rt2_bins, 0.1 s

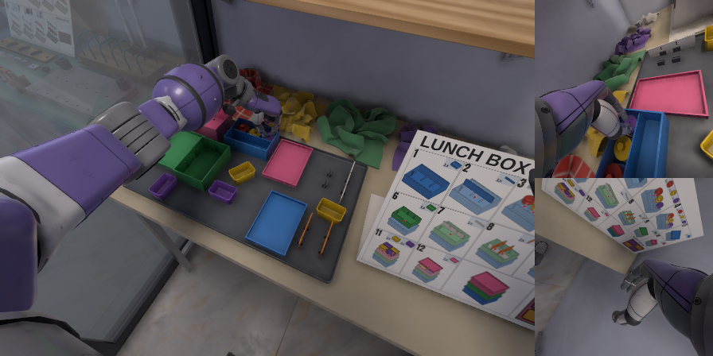R 260 -273 281, -79 -26 -55, 60 -48 -64, 46, tips 15 16 124, 21 78 125, 4 78 125, -12 79 122. L 629 245 49, 2 -3 -100, -63 78 -3, 1, tips 15 -35 124, 16 -57 126, 6 -45 65, -10 -42 59. Base. Head 24 54. Camera 135 30 567, 54 24 -81, 41 -91 0

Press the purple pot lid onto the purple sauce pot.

0 128 128 128 128 128 128 133 128 128 128 128 128 128 128 128 128 128 128 128 128 128 128 128 128 128 255 129 128 129 128 128 128 128 128 128 128 128 128 128 128 128 128 128
